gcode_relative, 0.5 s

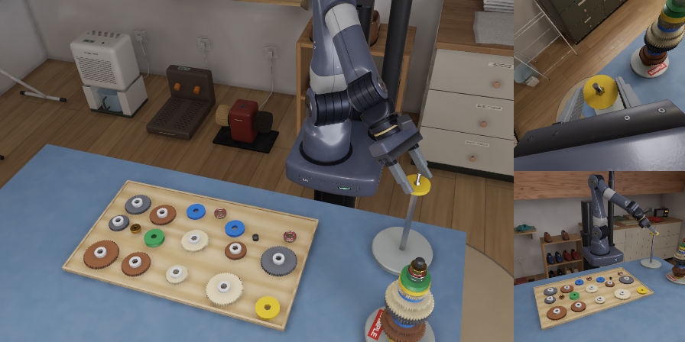R 365 275 256, 35 62 -70, 87 -49 0, 56. Base. Camera 1192 248 1017, -67 -29 -68, -34 94 -6

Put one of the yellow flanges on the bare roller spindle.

G91 G1 X1.0 Y0.9 Z-94.5 A0.5 B0.0 C-0.1 S46.4
